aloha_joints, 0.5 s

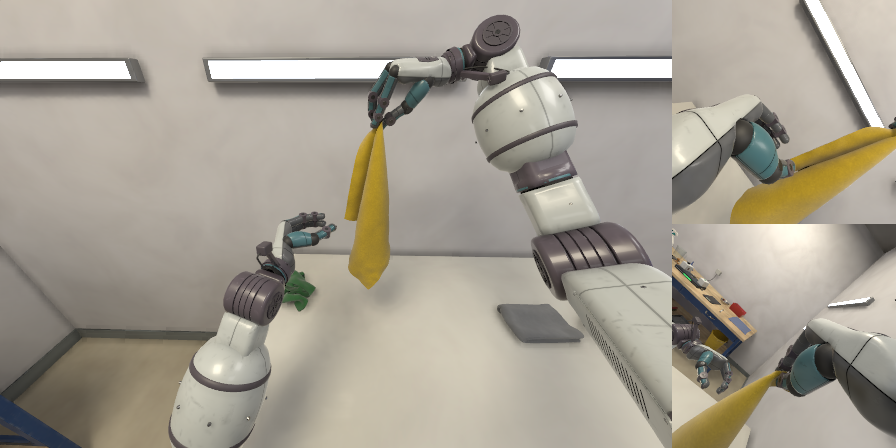R joints 95 27 -27 76 109 -89 -48, 753 -101 1472, 18 52 -84, -14 86 50, 0, tips 22 48 153, 30 65 155, 6 60 153. L joints 30 9 -14 130 9 -48 97, 685 33 1230, 56 -83 4, -83 -56 -1, 32, tips 22 -32 153, 30 -84 155, 6 -84 155. Torso joints 525. Base. Head 0 30. Camera 172 0 1525, 87 0 -50, 0 -100 0
[0.515, 0.158, -0.247, 2.272, 0.153, -0.830, 1.696, 0.27, 0.022, -0.032, 0.153, 0.030, -0.084, 0.155, 0.006, -0.084, 0.155, 1.651, 0.478, -0.468, 1.329, 1.899, -1.561, -0.836, 0.00, 0.022, 0.048, 0.153, 0.030, 0.065, 0.155, 0.006, 0.060, 0.153, 0.525, 0.000, 0.000, 0.000, 0.001, 0.522]

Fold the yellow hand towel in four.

[0.670, 0.348, -0.314, 2.125, 0.510, -0.733, 1.643, 0.27, 0.022, -0.032, 0.153, 0.030, -0.084, 0.155, 0.006, -0.084, 0.155, 1.648, 0.478, -0.464, 1.331, 1.902, -1.557, -0.835, 0.00, 0.026, 0.085, 0.136, 0.028, 0.037, 0.142, 0.007, 0.051, 0.148, 0.525, 0.000, 0.000, 0.000, 0.001, 0.524]
